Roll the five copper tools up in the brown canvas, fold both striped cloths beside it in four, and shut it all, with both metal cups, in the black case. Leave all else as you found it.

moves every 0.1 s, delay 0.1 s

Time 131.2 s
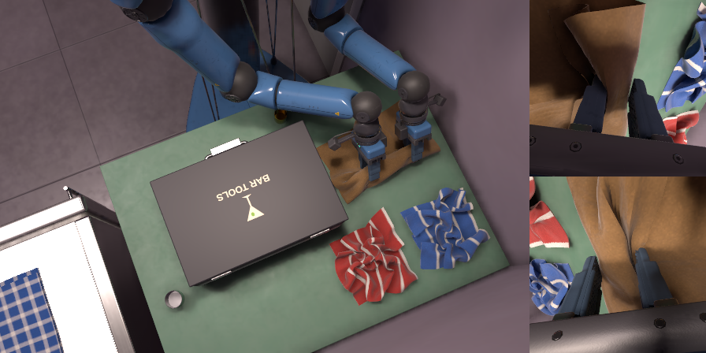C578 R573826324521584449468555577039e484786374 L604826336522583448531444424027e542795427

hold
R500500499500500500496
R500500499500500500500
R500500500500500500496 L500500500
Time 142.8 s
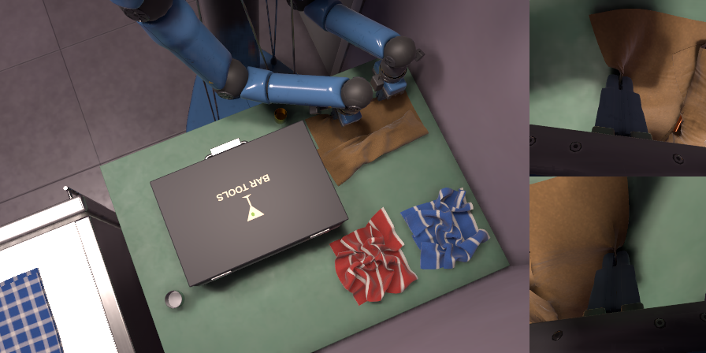C578 R552831368494599514462485591002e479788377 L585831382503600492538491408002e528792441

hold
hold
hold
R501495497499500499500 L501495497499500499500
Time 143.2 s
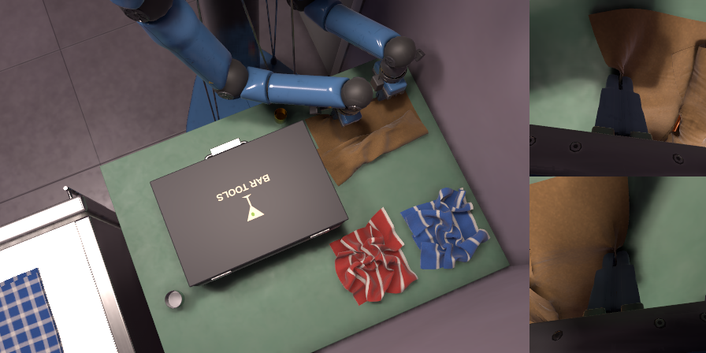C578 R552831368494599514462485591002e479788377 L585831382503600492538491408002e528792441

R503491494497500499500 L503491493497500499500
R504489492495500498500 L503489492496500499500
R504489492494500498500 L503489492496500498500
R504490493495500498500 L503489492497500498500
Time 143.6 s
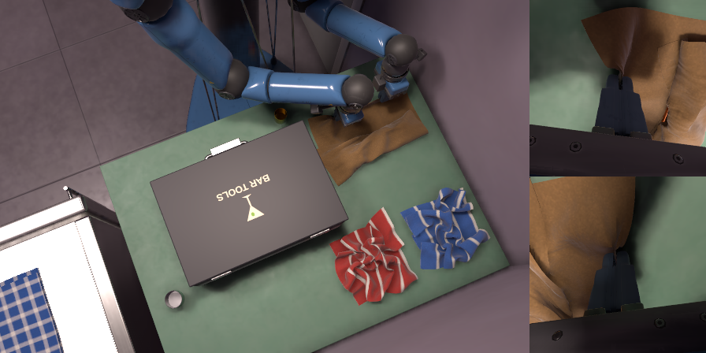C578 R554826365497600508462492592002e480788377 L586826379506599487538486409002e529793440

R504489492495500498500 L504490492497500499500
R505490490494500498500 L504490490496500499500
R505491488494500498500 L505490488495500498500
R505490488494500497500 L505490487495500498500
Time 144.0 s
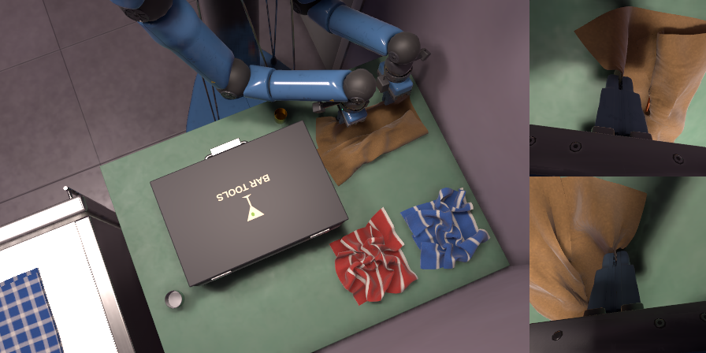C578 R556822361500600499462501592002e481787377 L588822374508598481538480410002e531793438

R505489487494500497500 L505490487495500498500
R505490487493500497500 L505490488494500498500
R506491487493500497500 L505491488495500498500
R506494488 L506494488497500498500
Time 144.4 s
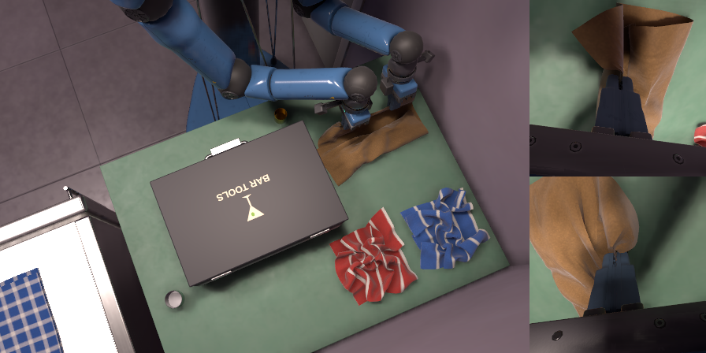C578 R558818355505599490462511592002e482787377 L590818369511596474537472412002e533794436

R505496489498500499500 L505496488
R504498488498500499500 L505498488
R504499488498500499500 L505498488
R505498489498500500500 L504498488
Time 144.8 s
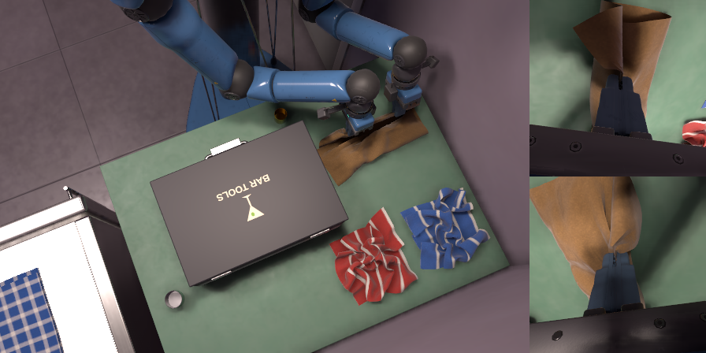C578 R560817350506599487462515591002e484786375 L593817363512596473537471412002e537795432

R505498489498500500500 L504498488
R505498488498500499500 L505498489
R504499488 L505498489
R504500489 L505500489501500501500
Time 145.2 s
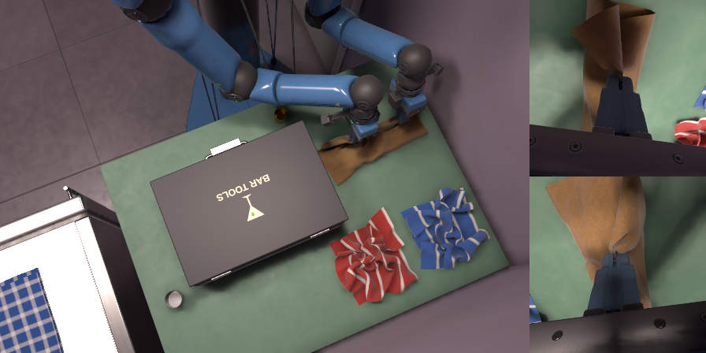C578 R563816345506599484462517591002e486785373 L595816358512596473537471412002e541795428

R505501489501500500500 L505502488503500502500
R505502488 L505503488504500502500
R505503488501500500500 L505503489504500501500
R505503489502500501500 L504502489503500501500
